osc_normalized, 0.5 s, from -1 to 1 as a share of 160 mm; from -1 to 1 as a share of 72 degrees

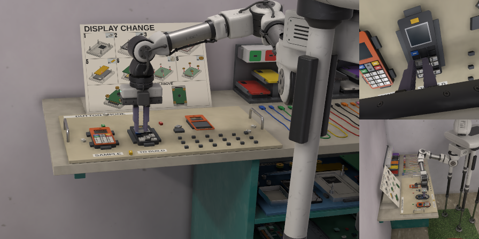R 698 105 49, 0 0 -100, -50 -86 0, 14. Base. Camera -525 1120 633, 68 -65 -33, -68 -73 3

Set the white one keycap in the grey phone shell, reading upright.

[-0.015, 0.031, -0.030, -0.001, -0.001, 0.026, 0.83, 0.000, 0.000, 0.000]
